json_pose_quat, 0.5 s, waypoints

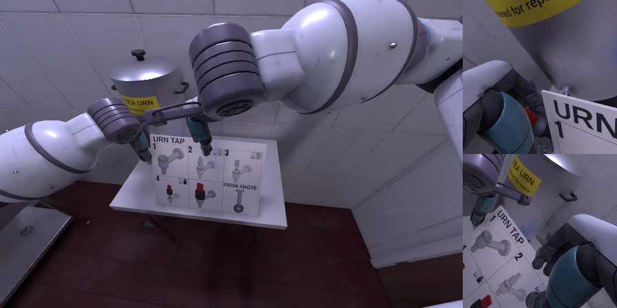R 521 30 335, 5 3 -100, 96 28 6, 36, tips 21 30 153, 33 86 154, 9 87 154. L 652 278 186, 0 0 -100, -81 -58 0, 32, tips 21 -31 153, 34 -83 155, 8 -84 155. Base. Camera 201 -9 628, 67 -8 -74, -12 -99 0
{"right": {"position": [0.521, 0.030, 0.335], "rotation": [0.012, 0.599, 0.800, 0.026], "gripper": 0.036, "thumb": [0.021, 0.030, 0.153], "index": [0.033, 0.086, 0.154], "middle": [0.009, 0.087, 0.154]}, "left": {"position": [0.652, 0.278, 0.186], "rotation": [0.001, 0.889, -0.457, -0.002], "gripper": 0.032, "thumb": [0.021, -0.031, 0.153], "index": [0.034, -0.083, 0.155], "middle": [0.008, -0.084, 0.155]}, "base": [0.000, 0.000, 0.000]}

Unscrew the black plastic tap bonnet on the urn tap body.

{"right": {"position": [0.521, 0.029, 0.335], "gripper": 0.037, "thumb": [0.021, 0.029, 0.153], "index": [0.033, 0.086, 0.155], "middle": [0.009, 0.087, 0.155]}, "left": {"position": [0.651, 0.279, 0.186], "rotation": [0.000, 0.878, -0.479, -0.003], "gripper": 0.033, "thumb": [0.021, -0.030, 0.153], "index": [0.034, -0.084, 0.155], "middle": [0.008, -0.085, 0.155]}}
